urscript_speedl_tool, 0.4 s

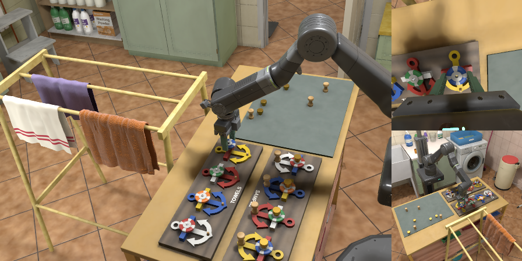R 0 1037 1169, 0 100 0, 48 0 88, 50. Base. Camera 1109, -7 64 77, 99 12 0

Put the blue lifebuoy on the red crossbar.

speedl(in_tool([0.001, 0.001, 0.015, 0.00, 0.00, 0.00]), a=5)
rq_move(155)
set_base([0.000, 0.000, 0.000])
